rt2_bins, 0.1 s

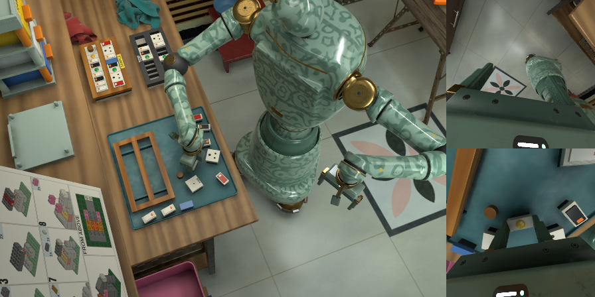R 520 -98 797, 2 -1 -100, -93 -38 -1, 48. L 329 379 987, 0 0 -100, 0 -100 0, 110. Base. Camera 929 444 2214, -34 -32 -89, -70 72 1

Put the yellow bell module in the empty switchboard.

0 128 128 137 128 128 128 170 128 128 128 128 128 128 0 128 128 128
